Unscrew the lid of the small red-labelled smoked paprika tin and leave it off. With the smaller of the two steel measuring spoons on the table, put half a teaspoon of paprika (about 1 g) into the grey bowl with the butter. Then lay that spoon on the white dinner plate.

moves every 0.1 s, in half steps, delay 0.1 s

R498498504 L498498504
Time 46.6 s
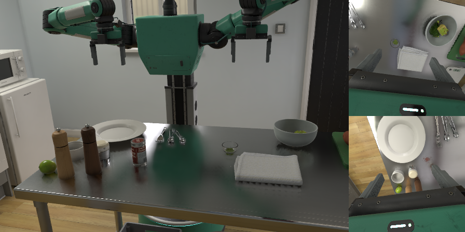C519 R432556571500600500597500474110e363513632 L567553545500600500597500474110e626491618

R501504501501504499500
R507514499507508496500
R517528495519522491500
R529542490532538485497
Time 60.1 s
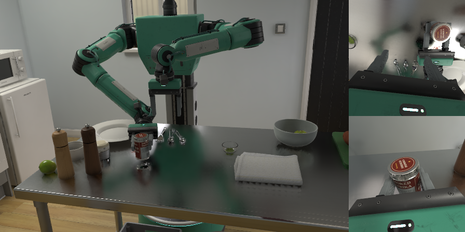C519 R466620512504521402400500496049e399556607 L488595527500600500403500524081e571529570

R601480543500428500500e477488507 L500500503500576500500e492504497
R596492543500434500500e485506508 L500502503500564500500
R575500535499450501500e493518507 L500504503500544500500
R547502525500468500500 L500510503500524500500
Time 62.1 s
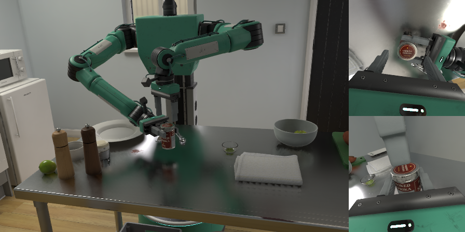C519 R492613523561505421421500439048e391564612 L488598527500600500437500578081e571531569

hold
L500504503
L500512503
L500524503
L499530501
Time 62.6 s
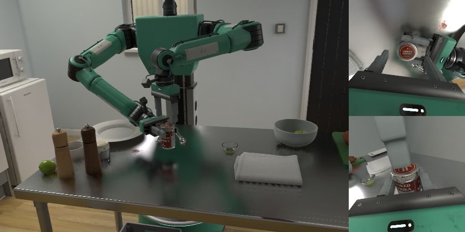C519 R491613523561505421421500439048e391564612 L488600527500600500437500578081e571533569

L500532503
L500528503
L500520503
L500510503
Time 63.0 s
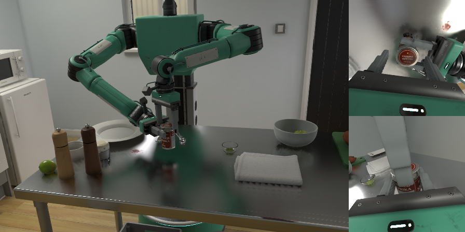C519 R492613523561505421421500439048e391564612 L488607527500600500437500578081e570536569

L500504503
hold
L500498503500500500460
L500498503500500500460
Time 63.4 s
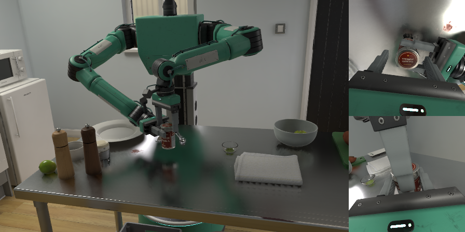C519 R492613523561505421421500439048e391564612 L488608527500600500437500578081e570537569

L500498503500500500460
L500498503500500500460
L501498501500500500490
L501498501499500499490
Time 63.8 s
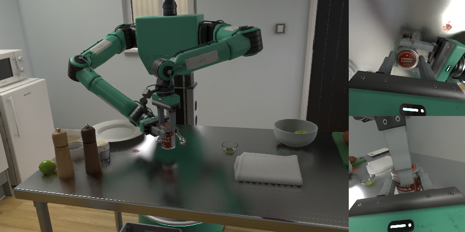C519 R492613523561505421421500439048e391564612 L488608527500600501437499578052e570537569

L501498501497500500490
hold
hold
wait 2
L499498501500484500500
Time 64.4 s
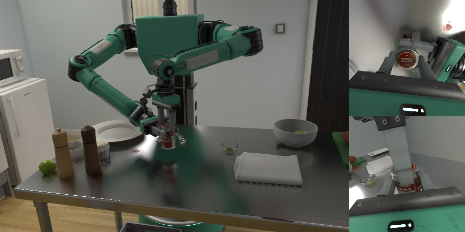C519 R492613523561505421421500439048e391564612 L488608527499600500437500578052e571537569

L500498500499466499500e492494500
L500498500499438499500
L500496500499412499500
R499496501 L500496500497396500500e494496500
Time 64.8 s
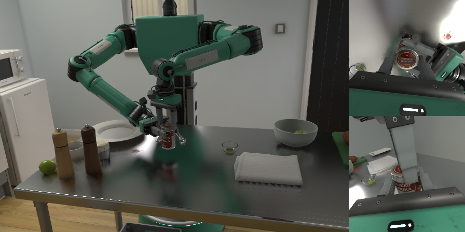C519 R492613523562505422422500438048e390564612 L488608527500600500417500556052e570536569

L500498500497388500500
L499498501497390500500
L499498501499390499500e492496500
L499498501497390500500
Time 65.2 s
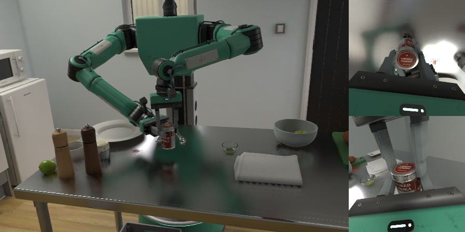C519 R491613523561505421421500439048e391564612 L489608527500600500404500471052e570535569

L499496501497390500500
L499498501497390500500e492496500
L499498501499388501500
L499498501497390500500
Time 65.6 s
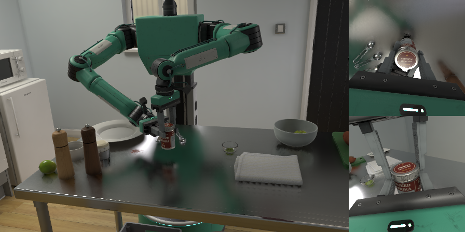C519 R491613523561505421421500439048e391564612 L489607527501600500445501416052e569534569

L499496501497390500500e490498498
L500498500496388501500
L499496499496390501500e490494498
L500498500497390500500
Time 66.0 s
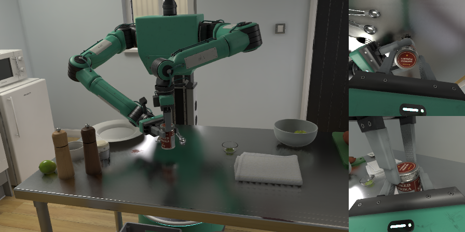C519 R491613523561505421421500439048e391564612 L489607527501600501531501405052e569533569

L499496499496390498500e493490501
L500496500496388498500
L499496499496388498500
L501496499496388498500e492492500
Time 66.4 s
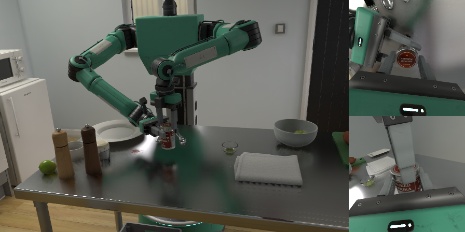C519 R491613522561505421421500439048e391564612 L489607527501600502590500456052e569531569

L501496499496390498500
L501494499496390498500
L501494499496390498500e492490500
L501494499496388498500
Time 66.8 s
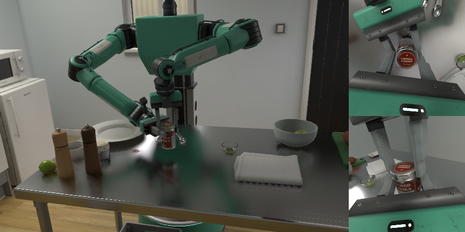C519 R492613523561505421421501439047e391564612 L488607527500600501597500524052e569530569

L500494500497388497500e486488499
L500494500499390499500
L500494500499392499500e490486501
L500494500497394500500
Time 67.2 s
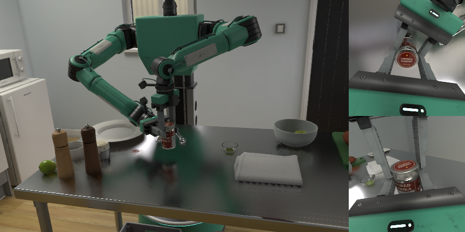C519 R492613523561505421421500439048e391564612 L488606527500600501542499591052e568526570

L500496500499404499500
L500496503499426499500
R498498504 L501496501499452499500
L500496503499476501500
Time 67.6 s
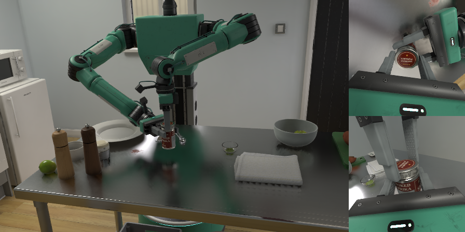C519 R492613523561505421421500439048e391564612 L488606527500600500491500600052e567525570

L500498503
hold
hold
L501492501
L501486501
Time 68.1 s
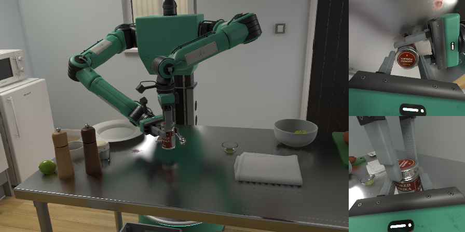C519 R492613523561505421421500439047e391564612 L488606527499600500485500599052e568525570

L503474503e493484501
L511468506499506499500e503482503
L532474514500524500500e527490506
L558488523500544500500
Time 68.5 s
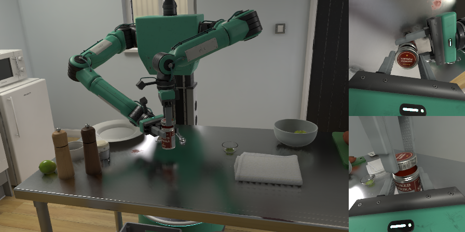C519 R491613523561505421421500439047e391564612 L490601528500600500488500599052e571521571

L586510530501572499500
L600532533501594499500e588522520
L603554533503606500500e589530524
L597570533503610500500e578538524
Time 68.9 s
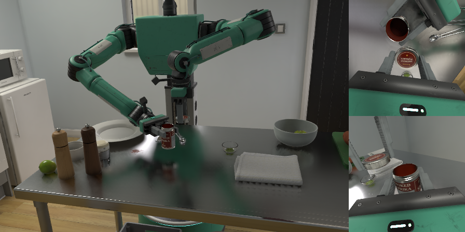C519 R492613523561505421421500439047e391564612 L505603533500600500534500594052e585523574

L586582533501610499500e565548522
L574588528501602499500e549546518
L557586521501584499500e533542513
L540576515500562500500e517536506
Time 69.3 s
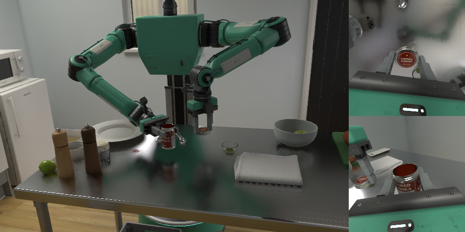C519 R492613523561505421421500439047e391564612 L524620539501600501590499543052e600531579

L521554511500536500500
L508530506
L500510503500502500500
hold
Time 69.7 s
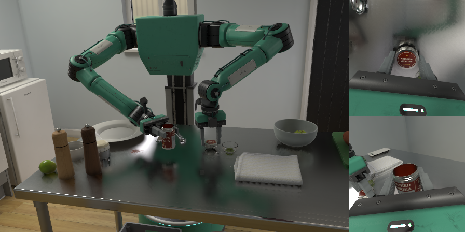C519 R492613523561505421421500439047e391564612 L530633541501600501599499515052e603537581

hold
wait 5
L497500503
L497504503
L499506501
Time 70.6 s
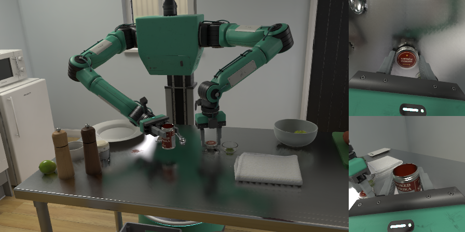C519 R492613523561505421421500439047e391564612 L529634541501600501599499515052e602537580

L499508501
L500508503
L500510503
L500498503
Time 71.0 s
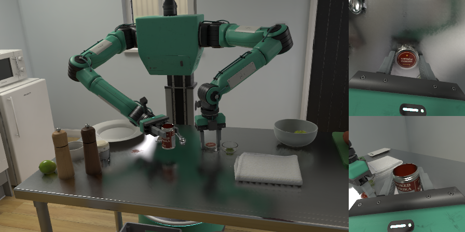C519 R492613523561505421421500439047e391564612 L529635540500600501599500515052e602538580

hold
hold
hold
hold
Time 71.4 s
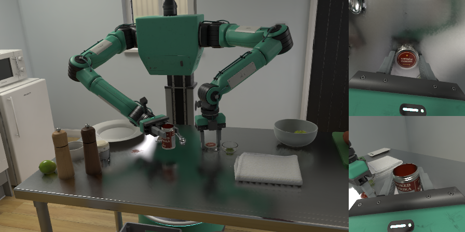C519 R492613523561505421421500439047e391564612 L529635540501600501599499515052e602538580

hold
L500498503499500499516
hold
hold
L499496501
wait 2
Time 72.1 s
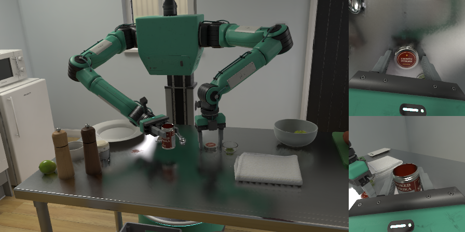C519 R492613523561505421421500439047e391564612 L530635540501600500599499515068e602538580

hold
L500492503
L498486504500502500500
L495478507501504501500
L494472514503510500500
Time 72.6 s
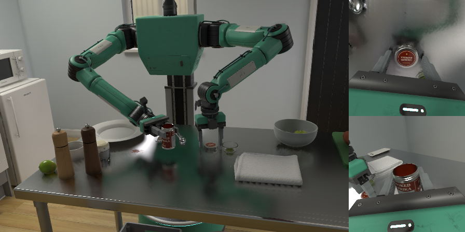C519 R492613523561505421421500439047e391564612 L529633541501600501599499514068e603537581

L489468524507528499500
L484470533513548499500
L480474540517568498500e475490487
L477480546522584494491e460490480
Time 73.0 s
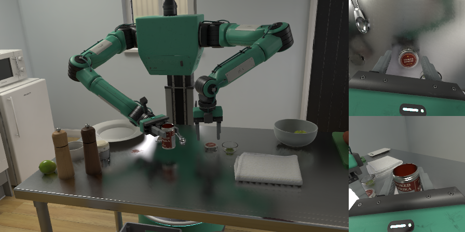C519 R492613523561505421421500439047e391564612 L527627547503600508598499481068e602535580

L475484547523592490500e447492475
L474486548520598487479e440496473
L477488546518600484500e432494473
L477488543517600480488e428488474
